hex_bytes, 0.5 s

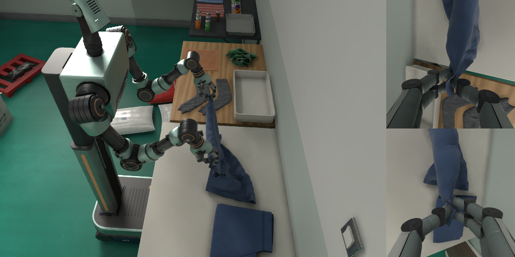R 89 1044 747, 42 91 5, 91 -42 0, 0, tips 0 -4 144, 12 9 146, -12 9 146. L 103 1048 1172, 41 90 -10, -91 42 0, 0, tips 0 6 146, 12 -7 147, -12 -8 146. Base. Camera 1336, 1 74 67, 100 -1 0

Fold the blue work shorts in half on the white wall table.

82C88183C800800800FFF8008008008008008008008008007D46C27F384182280AFFF800800800800800800800800800800800800
